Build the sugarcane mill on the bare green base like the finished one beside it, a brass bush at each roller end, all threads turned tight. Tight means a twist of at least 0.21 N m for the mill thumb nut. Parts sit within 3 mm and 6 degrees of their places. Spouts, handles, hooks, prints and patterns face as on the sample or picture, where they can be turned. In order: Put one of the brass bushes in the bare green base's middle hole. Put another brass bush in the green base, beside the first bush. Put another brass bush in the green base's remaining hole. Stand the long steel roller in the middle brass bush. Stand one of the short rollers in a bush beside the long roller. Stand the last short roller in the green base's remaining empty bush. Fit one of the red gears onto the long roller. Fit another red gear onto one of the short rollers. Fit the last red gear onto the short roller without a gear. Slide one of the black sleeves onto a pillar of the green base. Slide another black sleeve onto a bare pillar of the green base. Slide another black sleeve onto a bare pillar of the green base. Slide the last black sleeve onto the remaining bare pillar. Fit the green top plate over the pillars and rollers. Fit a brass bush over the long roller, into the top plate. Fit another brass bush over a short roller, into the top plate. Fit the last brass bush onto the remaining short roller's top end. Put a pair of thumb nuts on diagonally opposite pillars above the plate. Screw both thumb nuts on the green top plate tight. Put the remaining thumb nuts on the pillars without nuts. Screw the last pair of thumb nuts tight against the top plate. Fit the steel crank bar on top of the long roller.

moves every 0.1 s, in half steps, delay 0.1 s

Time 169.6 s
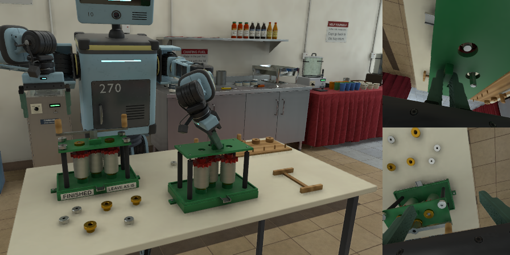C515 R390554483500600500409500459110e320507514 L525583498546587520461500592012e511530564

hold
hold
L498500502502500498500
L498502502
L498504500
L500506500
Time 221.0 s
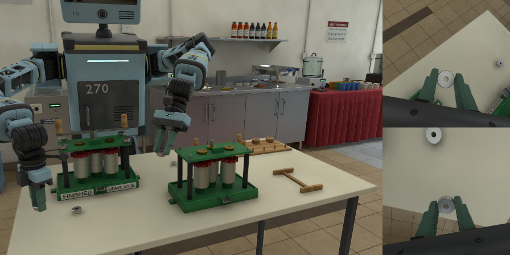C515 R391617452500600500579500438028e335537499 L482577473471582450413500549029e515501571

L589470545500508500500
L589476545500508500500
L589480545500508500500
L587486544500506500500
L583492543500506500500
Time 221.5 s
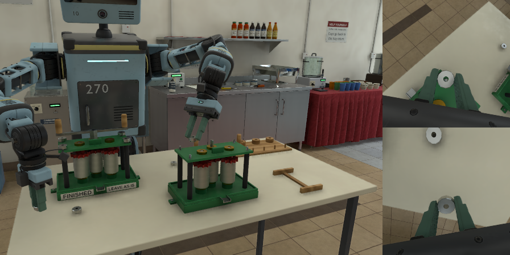C515 R391617452500600500579500438028e335537499 L506570485468582452417500556029e529504587

L570504537500506500500
L556514528500506500500
L535522517
L517522508
L505516503
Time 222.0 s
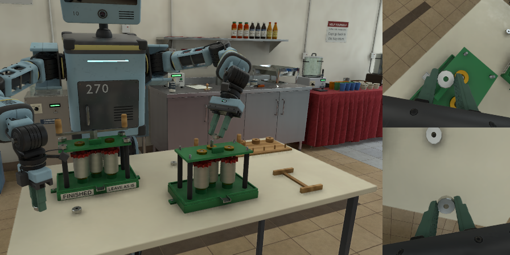C515 R391617452500600500579500438028e335537499 L521572493465582454420500559029e534509593

hold
hold
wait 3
L498498500
hold
hold
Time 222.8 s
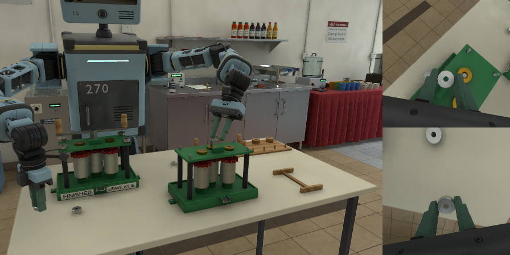C515 R391617452500600500579500438028e335537499 L522573493466582454419500559029e534509593

hold
B500502500
B500507500
B500514500
L504500501 B500521500
B500526501
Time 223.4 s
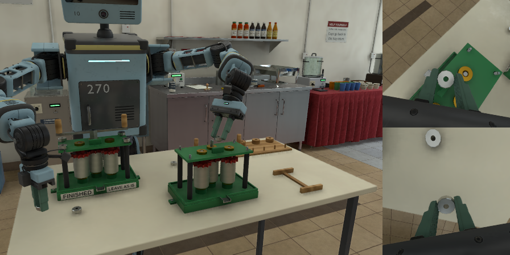C515 R395617453500600501578500438028e340537501 L525573494466582454419500559029e539509595

B500530501
B500532500
B500533500
B500531500
B500527500
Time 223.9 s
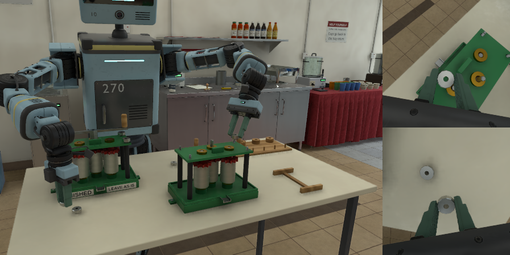C515 R411617460500600500579500438028e356537508 L541573501466582454419500559029e555509602

B500522500
B500516500
B500508500
hold
hold
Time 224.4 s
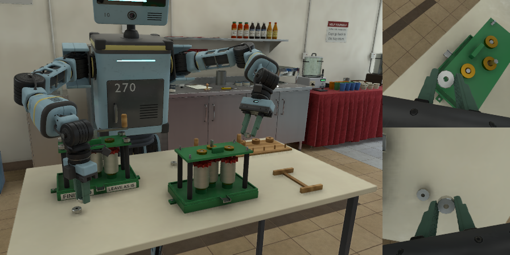C515 R420616464500600500579500438028e363537511 L550574505465582454419500559029e561509605

R513490509500494500500 L495514497 B500500500
R535478519500486500500 L498528500
R559464532500478500500 L502532500
R571454541500474500500 L502524500
R579448545500470500500 L498510500
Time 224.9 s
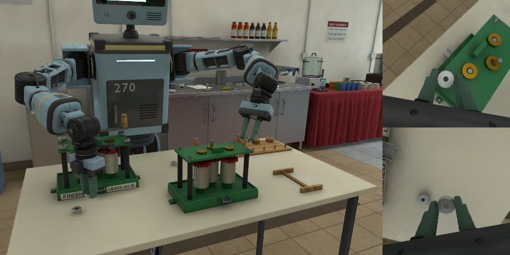C515 R428611469500600500586500448028e367534510 L549579505466582454419499559029e561512604

R580448547500468500500e546472495
R582446547500468500500e552470496
R582446547500468500500e555474499
R584446548502468500500e559476502
R582446547500468500500e562476507 L500500500
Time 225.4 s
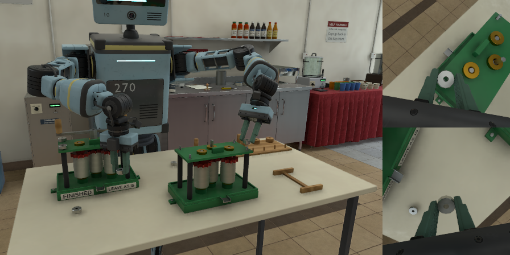C515 R451596482500600500597500476028e381527509 L549579505466582454419500559029e561512604

R582448547500468500500e565476509
R584446548500466498500e569474514
R584454550500468500500e572480519
R586452548500468500500e577478524
R586460550500466500500e580482531
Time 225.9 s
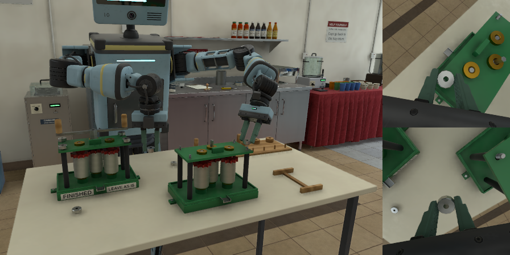C515 R473582495500600500600500507028e401521514 L549579504466582454419500559029e561512604

R584468548500468498500e577488534
R569486541500474498500e567496532
R549510528500482500500
R528524514498488500500
R509526504
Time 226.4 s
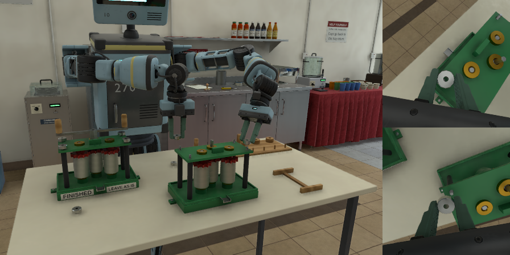C515 R492579506500600501595500531028e416521521 L549580505466582454419500559029e561512604

R500518500
hold
hold
hold
hold
hold
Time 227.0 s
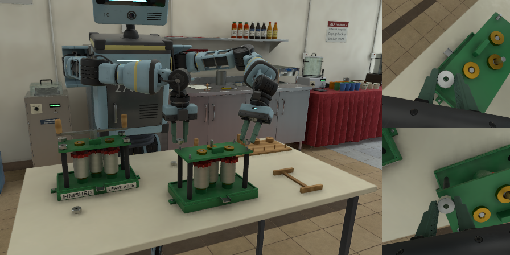C515 R492582506500600500595500532028e416522521 L549580505466582454419500559029e561512604

R500506500502500500500 L502506500
R502512500 L504514501
R502516502 L502516500
R502514502 L500514500
R500514500 L500514500
R500512500 L500514502
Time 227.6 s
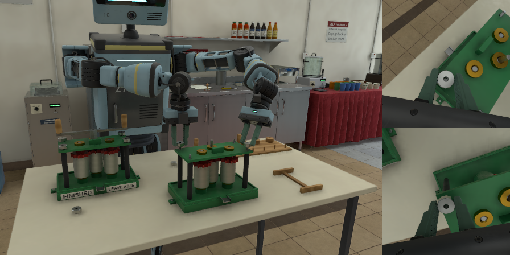C515 R492585506500600501595500532028e417525522 L549583505466582454419500559029e561514603

R500508500 L500510500
hold
hold
L500502500
L500502500502502498510
L500502500502502498509
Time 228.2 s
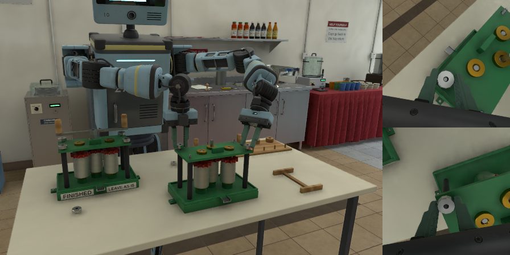C515 R493586506500600501595500532028e417525522 L549584505466582454419500559029e561515603

L500500500500500500500
hold
L500498500500500500500
L500500500507502493500
L500502500515502487500
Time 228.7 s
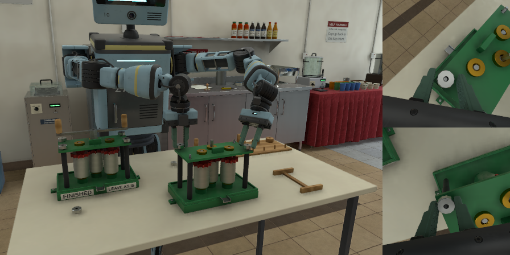C515 R493586506500600501595500532028e417525522 L549584505466583455420500560038e561514602

L500502500520504484500
L502504500524506482500
L502504500524506480500e472492459
L502504502525504479500
L502504502525504479500e468498459
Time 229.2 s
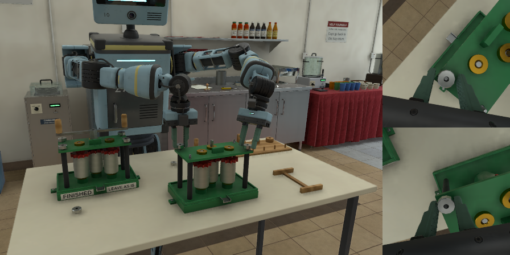C515 R493586506500600501595500532028e417525522 L550585505479594474423500564038e553510592

L502500500525504479500
L502502502524504480500e465504460
L502502502522504482500
L502502502517504487500
L502498500512504490500
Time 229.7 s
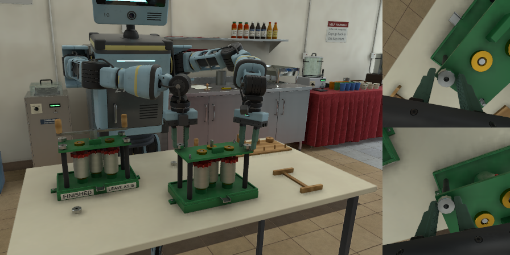C515 R493586506500600501595500532028e417525521 L550586506497600496425500567038e544511582

hold
L500500500502500498500
L500500500
L498500500500500500463
hold
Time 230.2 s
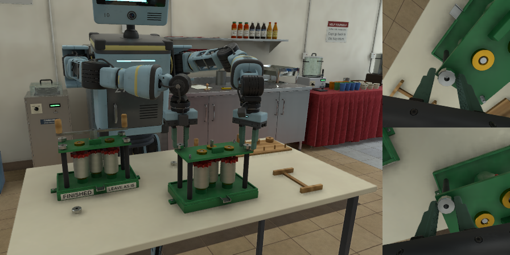C515 R493586506500600501595500532028e417525521 L551586506500600500426500568038e542511580

hold
hold
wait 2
R500504500500542502500 L500500500500546500500
R500504500500584502500e502496502 L500500500500590500500
R500504500500600500500 L500500500500606500500
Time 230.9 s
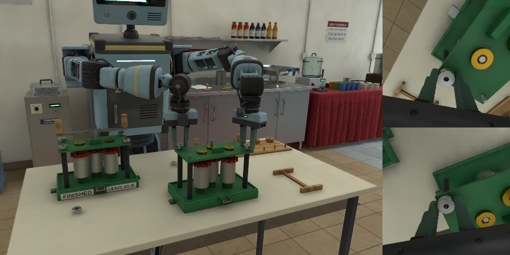C515 R493586506500600501599500511028e417525522 L550586506500600500444500583028e543512580

R498504500500602500500 L500500500500606500500
R500504500500602502500e502498502 L500500500500608500500
R500504500500602502500 L500500500500608500500
R500504500500602500500 L502500500500608500500
R500504500500600500500 L502500500502608500500
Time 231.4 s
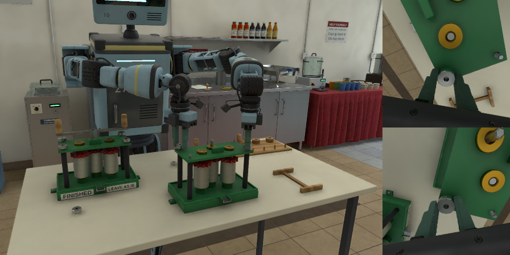C515 R493586506500600501567500426028e417525521 L550586506500600500541500591028e544514581

R500504500500602502500e502496502 L502500500502608500500
R500504500500602500500 L502500502500606500500
R500504500500602500500 L502500502500606500500
R500504500500602500500 L502500502502608500500
R500504500500602500500e502496502 L502500502502608500500
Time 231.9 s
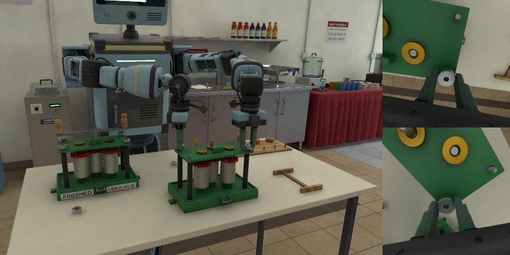C515 R493586506500600500479500402028e417524521 L550586506500600500599500513028e545516582

R500504500502602502500 L502502502502608500500
R500504500500602502500 L502502502502608500500
R500504500500602500500 L502500502502608500500
R500504500500602500500e498496498 L502500502502608500500
R500504500500602500500 L504502503502608500500
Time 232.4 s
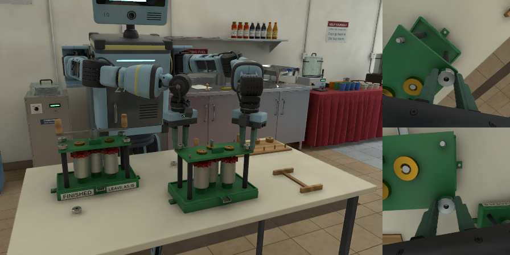C515 R493586506500600501408500460028e417523522 L550586506500600500563500422028e546518582

R500504500500602500500 L504502503502608500500
R500504500500602500500 L504502503502608500500
R500502500500600500500e500496500 L504502501502606500500
R498502500500602502500 L504502501502608500500
R498502500500600502500 L504502501502606500500
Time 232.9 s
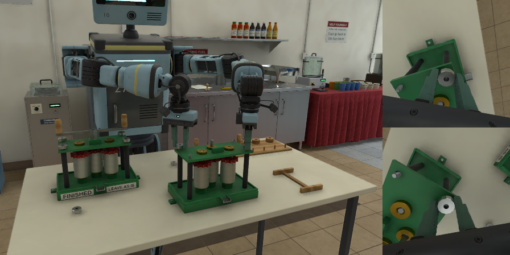C515 R493586506500600500414500552028e417523522 L550586506499600500467500406028e546520582

R500502500500600500500e502496500 L504502501500608498500
R500502500500602500500 L504502501500608498500
R500502500500594502500 L504502501500600500500
R498502500502560502500 L504502501500564500500
hold
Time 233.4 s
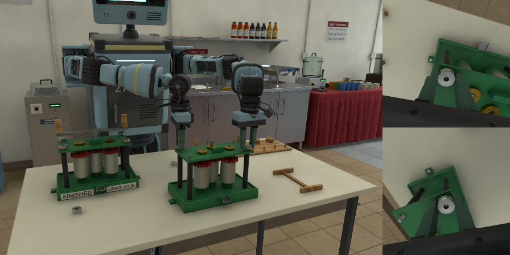C515 R493587506500600500486500599028e417523522 L550586506499600500404499472028e546521583

hold
R498502500500500500500 L502502500500500498500
hold
hold
R500504500500498500510 L504502501500498500510
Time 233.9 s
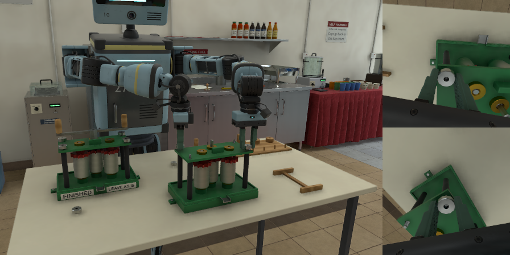C515 R493587506500600500491500600028e417523522 L550586506500600500403500477028e546521583

R500504500500498500509 L504502501500498500509
hold
R500498498 L498500500
R500498500500492500500 L498498500500492500500
R500500500500456500500e502496500 L500500500500456500500e496490497
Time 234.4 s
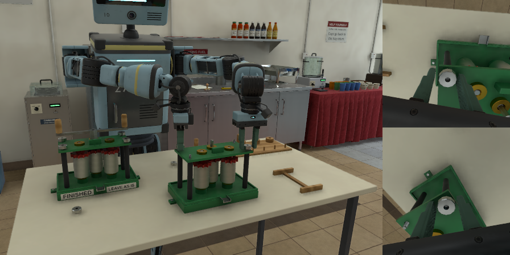C515 R493587506500600500489500599037e417523522 L551586506500600500403500475037e546521583

R500500500500418500500 L500502500500418500500
R500498500500400500500 L500500500500400500500
R500500500502396500500 L498500500500396500500
R500502500502396500500e502500500 L500500500500396500500
R500502500500398500500 L500500500500398500500
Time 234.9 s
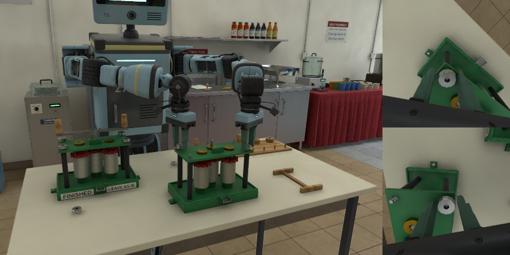C515 R493587506500600501421499561037e418523522 L550586506500600500451500413037e546519582

R500500500500396500500 L500500500500396500500
R500500500500396500500 L498500500500396500500
R498502500500396500500e498498500 L500502500500396500500
R500500500500396498500 L500502500500396500500
R500498500500396498500 L500498500500396500500e496488497
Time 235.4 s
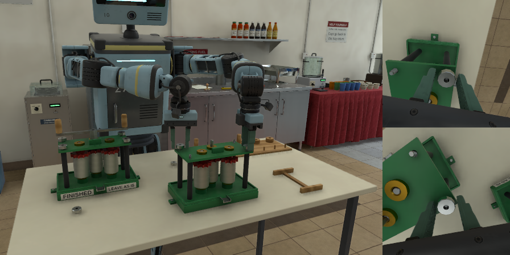C515 R492587506500600500405500468037e417524522 L551586506500600500545500411037e546519582

R500502500500396500500 L500500500500398498500
R500500500500396500500 L500500500500396498500
R500500502500398500500e502498500 L500502500500396500500
R500500500500396500500 L500500500500396500500
R500500500500396500500 L500498500500396500500
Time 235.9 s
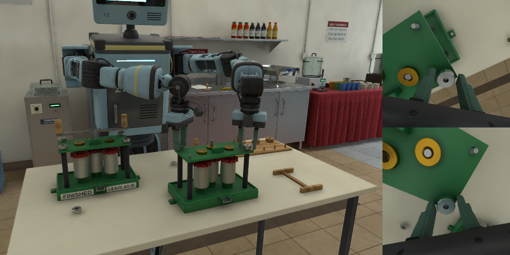C515 R492587506500600500473500404037e417524522 L551586506500600500599500487037e545517582

R500502500500396500500 L500500500500396500500
R500500500500396500500e500498500 L500500498498398498500
R500500500500396500500 L500500500498398498500
R500500500500396500500 L500500502500396500500
R500500500500396500500e500500500 L500500500500396500500e495490497
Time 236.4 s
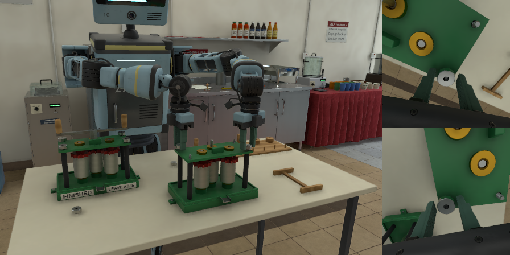C515 R492587506500600501565501424037e417525522 L550586506500600500566500575037e545516582

R500500500500396500500 L498500500500396500500
R500500500500398498500 L500500500500396500500
R500502500500404498500e500500500 L500500500500404500500
R500500500500440500500 L500500500500440500500
R500498500500480500500
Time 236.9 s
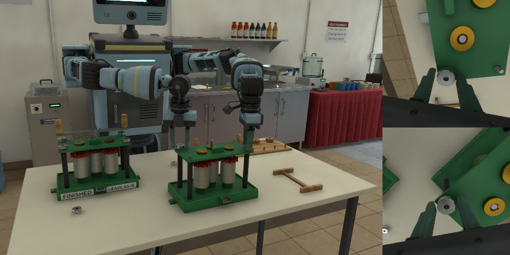C515 R492587506500600501600500506037e417525522 L550586506500600500480500598037e544513581

R500502500
R500502500500500500463 L500502500500500500463
hold
hold
hold
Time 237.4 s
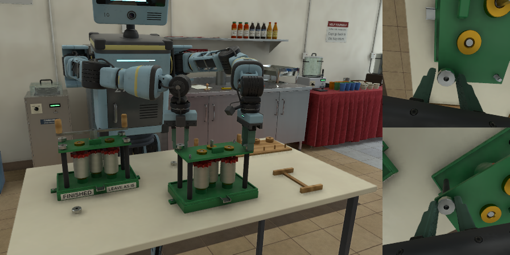C515 R493587506500600501600500510029e417525522 L551586506500600500476500597037e544514581

hold
hold
R500500500500508500500 L498500500500508500500
R500500500500548500500 L498500500500546500500
R500500500500588502500 L498500500500588500500
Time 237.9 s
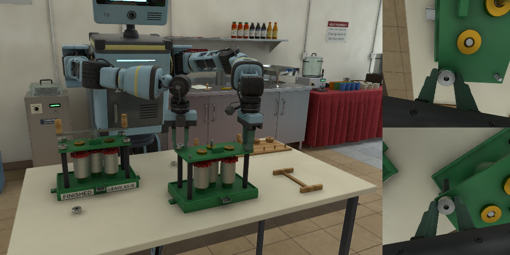C515 R493587506500600501600500503028e417525522 L551586506500600500483500599028e544514581

R500500500500606502500e502496498 L500500500500608500500
R500500500500610500500 L500500502502610500500
R498500500500612500500 L500500502502612500500
R498500500500610502500e502496502 L500500502502610500500
R498500500500610502500 L500500502502610500500
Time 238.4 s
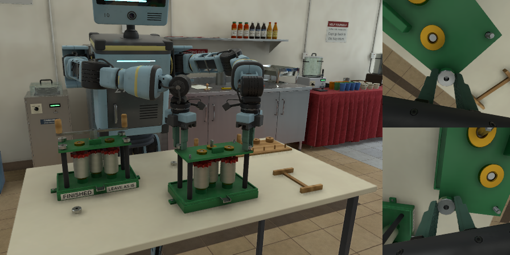C515 R493587506500600501556500417028e417525521 L550586506500600500574500567028e545516581

R500500500500612500500 L500500502502612500500
R500500500500610500500e502496502 L501500504502610500500e502500502
R498500500500612500500 L501500504500610500500
R498500500500612500500 L501500504502610500500
R498500500502610502500e502496502 L503500505502610500500
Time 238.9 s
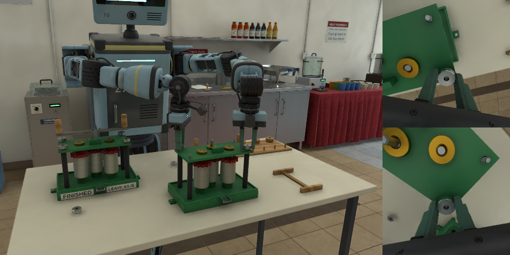C515 R493587506500600500456500410028e417524521 L550586505500600500595500470028e545517582

R498500500502610502500 L504500503502612500500
R500500500500612502500 L504500503502612500500
R500500500500612500500 L504500503502610500500
R500500500500612500500e500494500 L504500503502610500500
R500500500500610502500 L505500503500610500500
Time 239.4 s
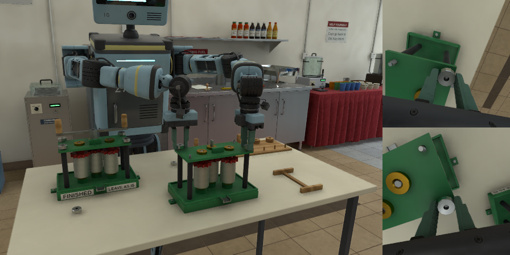C515 R493587506500600501400500493028e417524522 L550586506500600500521500402028e546519582

R500500500500610502500 L506500501500610500500
R500500500500612502500 L506500501502610500500
R500500500500604502500e500492500 L504500501500602500500
R500500500500566502500 L504500501500566498500
hold
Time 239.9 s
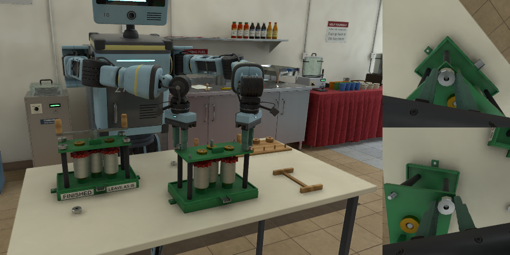C515 R493587506500600500438500579028e417523522 L550586506499600500431500428028e546521582

hold
hold
R500498500500500500510 L504500499500500500510
R500498500500500500509 L504500499500500500509
hold
